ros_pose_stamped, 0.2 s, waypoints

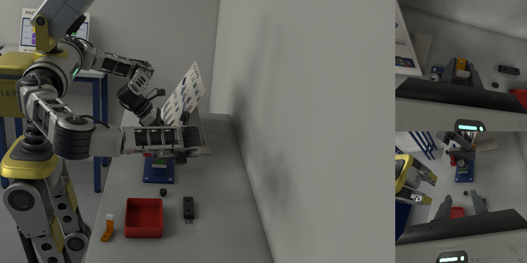R 426 -206 199, -18 74 -64, 97 23 0, 45. L 427 54 144, 73 -1 -69, -2 -100 0, 30. Base. Camera 391 -1369 821, 8 90 -42, 100 -5 8
right_pose: {position: {x: 0.4265, y: -0.2062, z: 0.1991}, orientation: {x: -0.563, y: -0.711, z: -0.261, w: 0.332}}
right_gripper: {position: 0.0451}
left_pose: {position: {x: 0.4267, y: 0.0545, z: 0.1443}, orientation: {x: 0.918, y: -0.008, z: 0.396, w: 0.003}}
left_gripper: {position: 0.0304}
base: {forward: 0.0000, left: 0.0000, turn_left: 0.000}

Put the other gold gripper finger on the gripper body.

right_pose: {position: {x: 0.4264, y: -0.2062, z: 0.1991}, orientation: {x: -0.563, y: -0.711, z: -0.261, w: 0.332}}
left_pose: {position: {x: 0.4267, y: 0.0545, z: 0.1673}, orientation: {x: 0.918, y: -0.007, z: 0.396, w: 0.003}}
